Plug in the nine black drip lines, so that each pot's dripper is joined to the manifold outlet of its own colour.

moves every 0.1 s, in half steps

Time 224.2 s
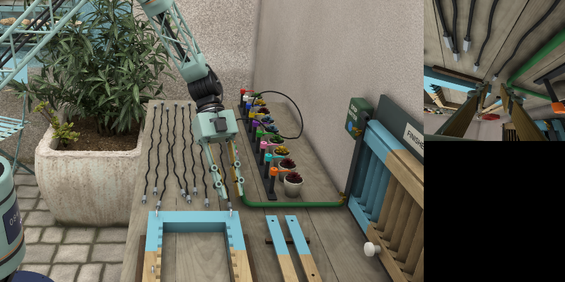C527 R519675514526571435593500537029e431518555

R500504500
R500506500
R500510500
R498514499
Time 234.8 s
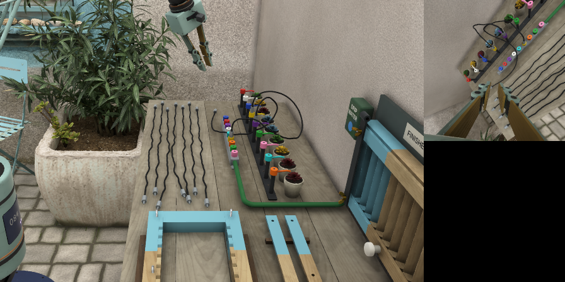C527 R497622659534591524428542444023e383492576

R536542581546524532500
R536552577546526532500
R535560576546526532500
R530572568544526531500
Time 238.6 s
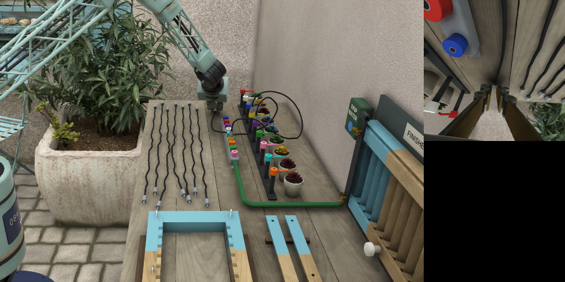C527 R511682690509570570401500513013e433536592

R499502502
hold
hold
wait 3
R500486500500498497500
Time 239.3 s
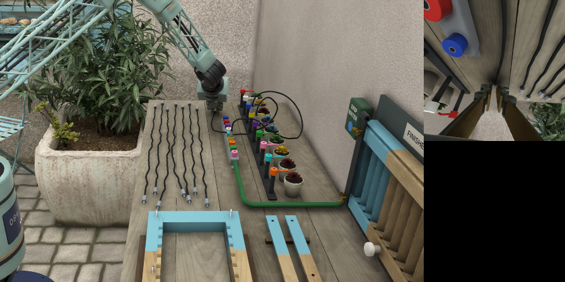C527 R511682690509571570401500513012e433536592

R500466500499492494500
R502444497501476488500
R503438495498460482500
R506436495497446476500
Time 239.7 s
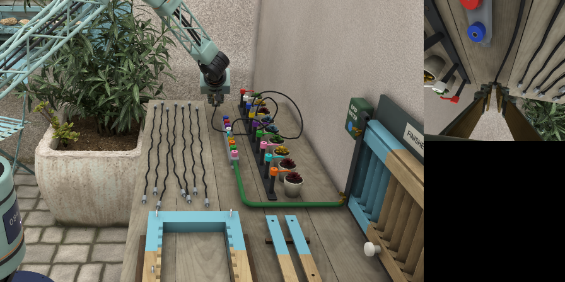C527 R511672689504570571400509497012e431532589

R506434492494436474500
R508434489489432470500
R508434489485432470500
R508432489480434469500
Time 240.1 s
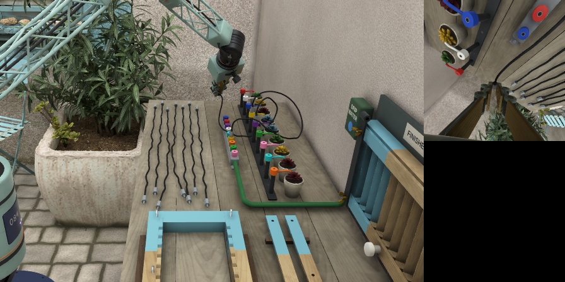C527 R512658687488577563417527451012e433533588

R509432487476436468500
R510430485469440468500
R512426484463444466500
R513420482457448464500
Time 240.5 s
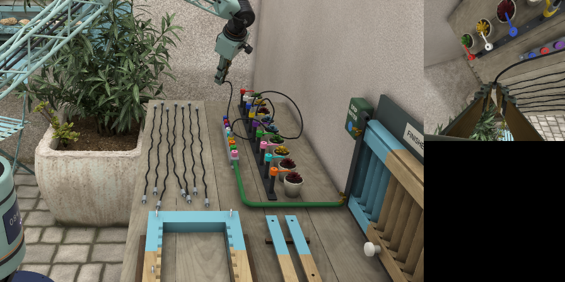C527 R514643684484591539453528416012e430533594

R513416478452454461500
R514408476448458459500
R516398474445464456500
R515386469443470452500
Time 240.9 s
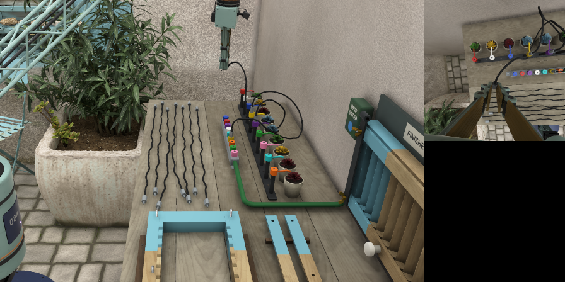C527 R517624679504600504487505401012e420530604

R513380465442474450500
R506376457445480449500
R495384452449484452500
R478412448454488458500
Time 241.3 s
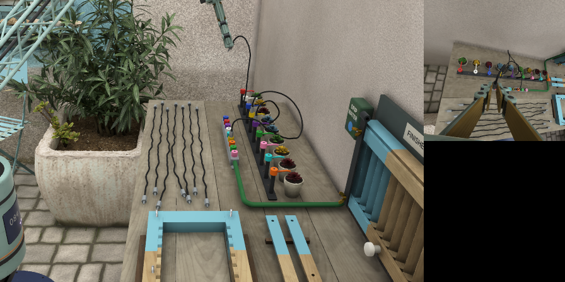C527 R519600669537589473499471404012e403520610

R462450446460490467500
R450502445458490473500
R442542444457490477500
R446572448460488477500
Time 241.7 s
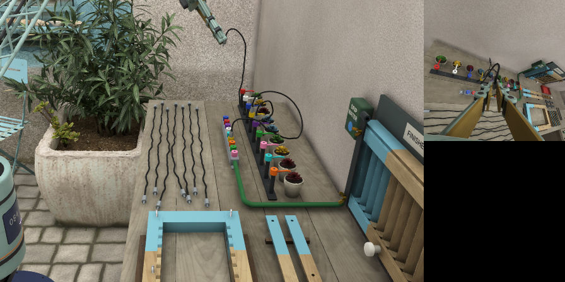C527 R509598658558568455498446416012e387510609

R452584449465486477500
R459596454475482480500
R463608455485480482500
R469616454500478486500
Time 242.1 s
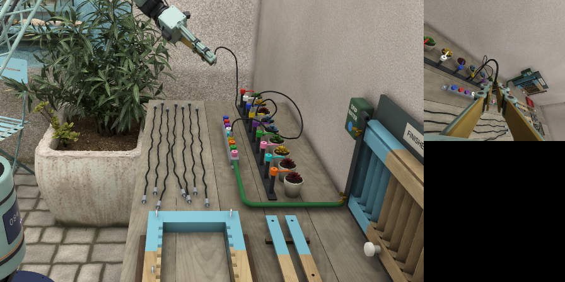C527 R501617648575546452497431428012e381508612

R477626457520480492500
R485630462537486499500
R502626470553494508500
R516616477562502517500
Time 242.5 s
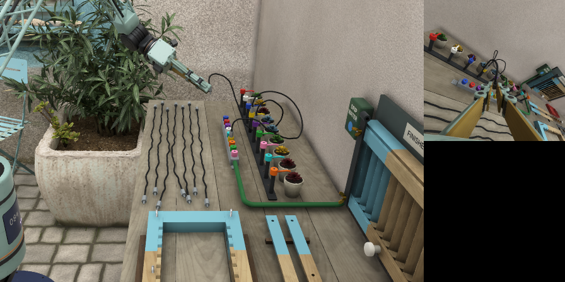C527 R498643640583548472501448414012e384508609

R532602483568510521500
R549586490567516520500
R566564493555516516500
R575544494536514511500
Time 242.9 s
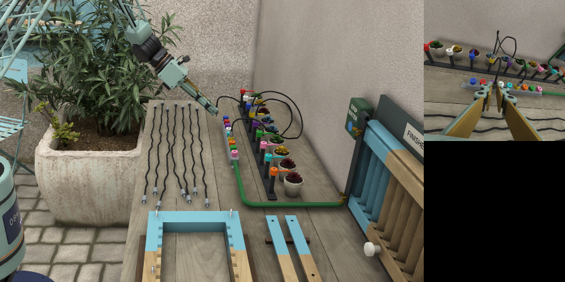C527 R507662638575566489494489401012e396510601

R565522494519510504500
R550508499508504499500
R527498500
R510496500502500497500
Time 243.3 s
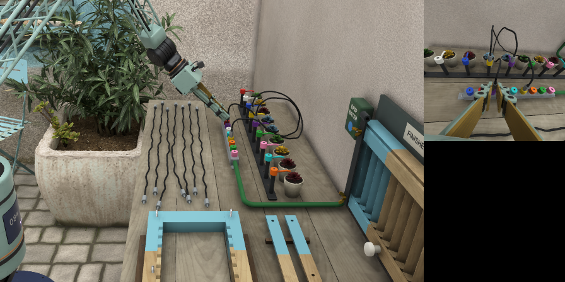C527 R518666637573568491490498401012e403513599

hold
hold
R502498501
hold
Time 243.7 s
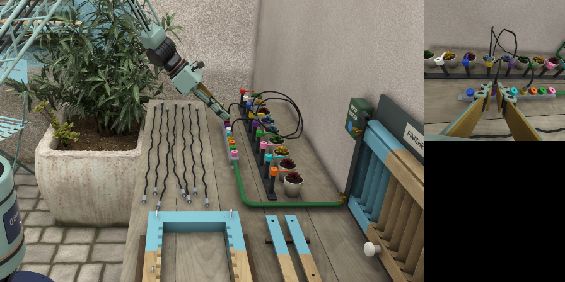C527 R518666637573567491490499401012e403513599

hold
hold
R499504502
R498508503
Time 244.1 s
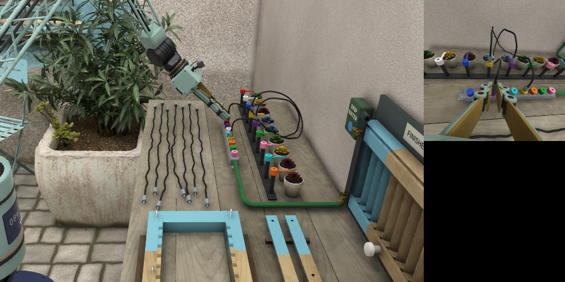C527 R518666637573568492490499401012e403513599

R499510502
R500510500
R500512500
R500516500
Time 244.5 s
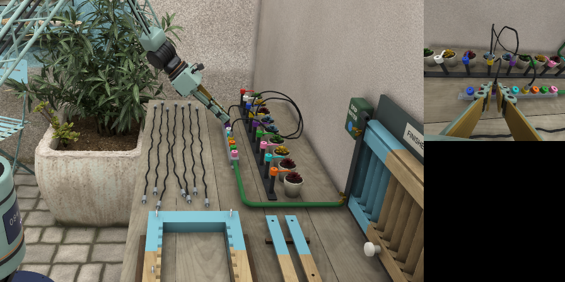C527 R518668637573567491490499401012e404515600

R500518500
R500520500
R500524500
R500526500
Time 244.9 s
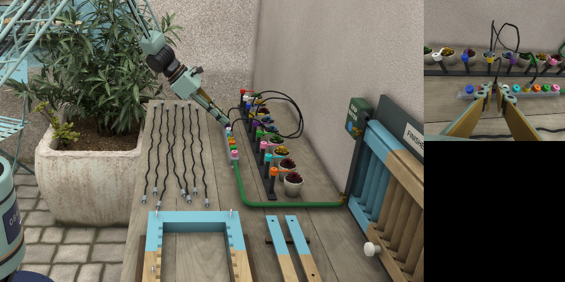C527 R518672637574567491490499401012e405517602

R500522500
hold
hold
R500508500
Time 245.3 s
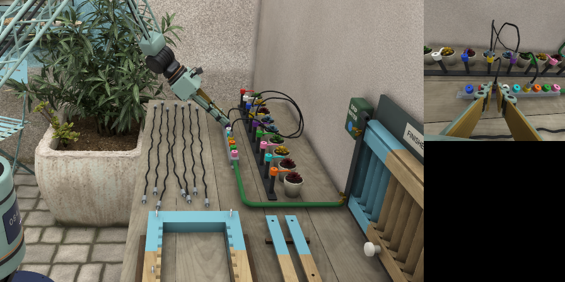C527 R518672637575566491490499401012e406517603

R502500501
R500498500
R500498500
hold
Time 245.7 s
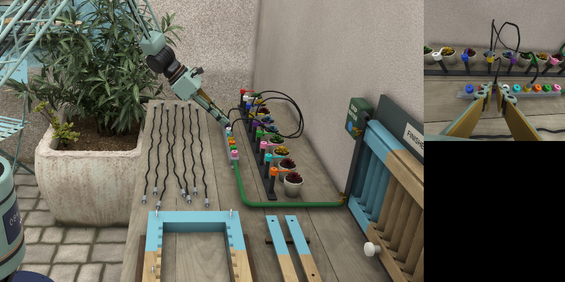C527 R518672637574566493491500400012e405517602

hold
R500498503498502503511
hold
hold
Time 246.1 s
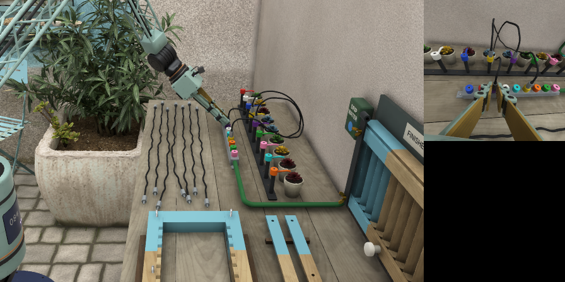C527 R518671637573568491490498401018e405517602

hold
hold
hold
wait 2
R486490500
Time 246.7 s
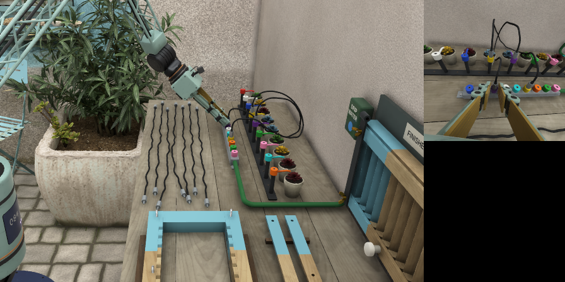C527 R518671637573568491490498401023e405517602

R469478503500498500500
R445458505500494500500
R428446508500492500500
R411428511496488499500
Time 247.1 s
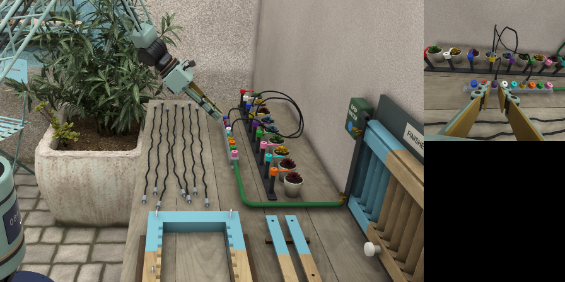C527 R507664638574567494494498400023e396509599

R408424509488484499500
R420436492482482502500
R437456471476484503500
R463482442469486505500
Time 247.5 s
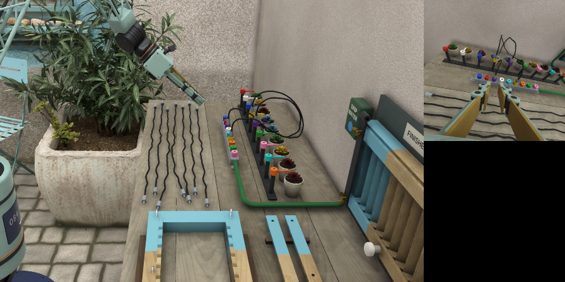C527 R490650637575566496506487401023e380497592

R481496416461486507500
R500508392450486511500
R508514381444486514500
R512516382443486519500
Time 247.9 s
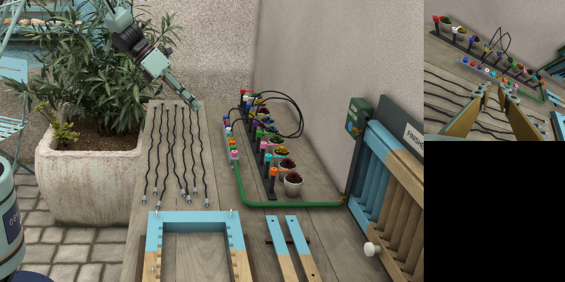C527 R488651616572568484520457412023e380495586

R515516386443484521500
R515512388444484524500
R516510391446486525500
R516508394446486528500
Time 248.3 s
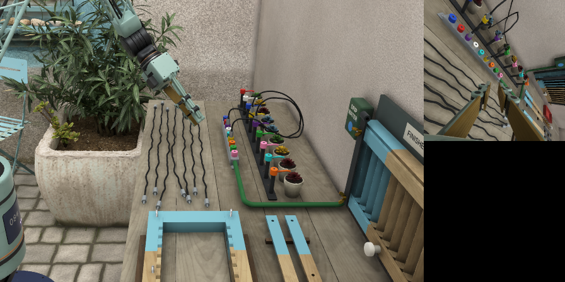C527 R491653593564569466540433438023e386496582

R518504395449484530500
R518504395453486533500
R516500394456486535500
R518498395458486539500
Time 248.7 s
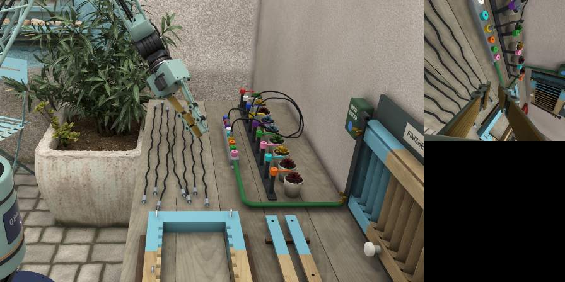C527 R494654571553569451563429468023e394498577

R518494391461486541500
R520492389466488542500
R519490383469488544500
R520498377472490546500
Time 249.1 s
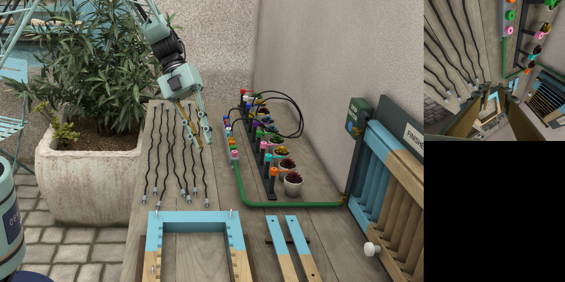C527 R498652548536570439585448491023e401499568

R522510371475490549533
R519534379481492548500
R515558396487492547500
R512580430488492541500
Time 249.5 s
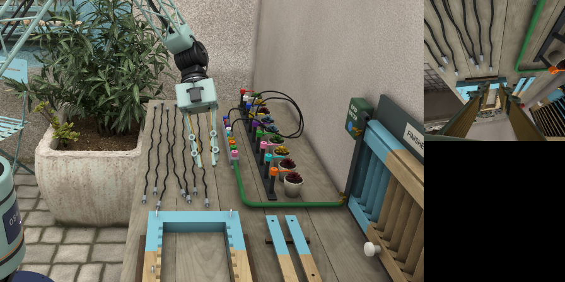C527 R502658523515572433598481502034e416507559

R507586459490492535500
R502572484492494521500
R500554493495498511500
R498528499
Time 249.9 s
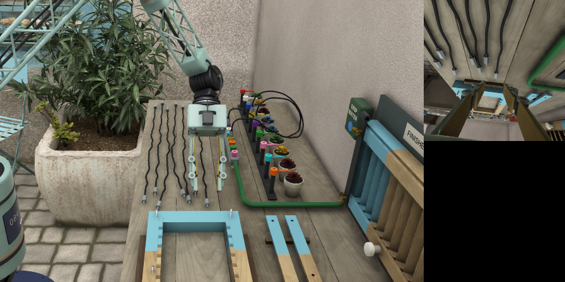C527 R502673518504571429600500506056e430519559

R502512501
hold
hold
hold
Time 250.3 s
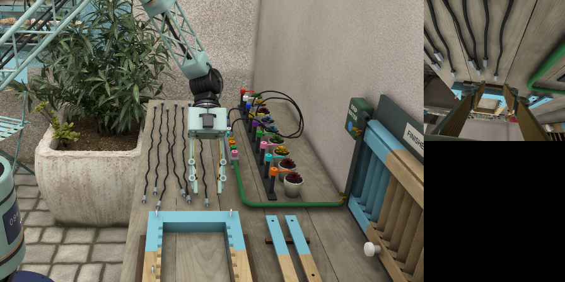C527 R502674518504570429600500506056e431520560

R500500500502498501466
R500502500
R500508500500498500500
R502514501
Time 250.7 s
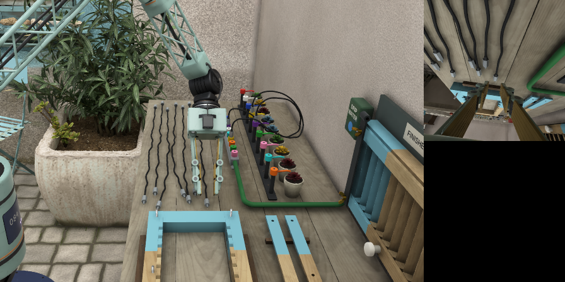C527 R503675518505571429600500507029e431520559

R502518501
R500520500
R500518500
R500516500
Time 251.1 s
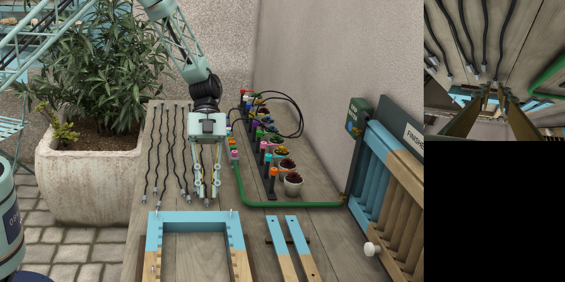C527 R503679518505570429600500507022e433522560

R500514500
R500514500
R500510500
R500508500
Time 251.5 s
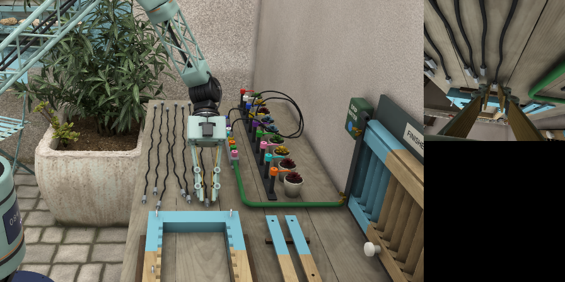C527 R503682518505570429600500507022e435524561

R500504500
hold
R500502500500500500490
R500502500500500500490
R500502500500500500490
R500502500502500501490
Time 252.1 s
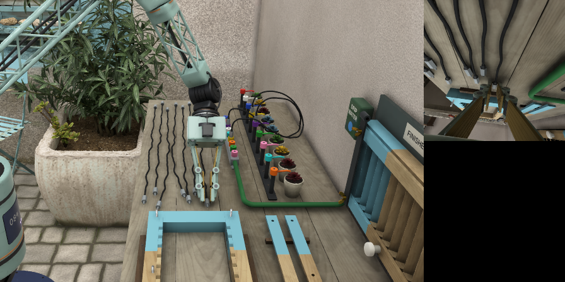C527 R503682518505570429600500507015e435524561

R500502500502500501492
R500502500501500498493
R500502500501500498493
R500502500500500500500
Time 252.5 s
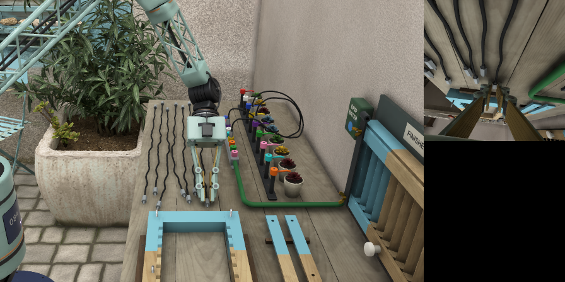C527 R503682518506571429600499508014e435524561

hold
hold
hold
hold
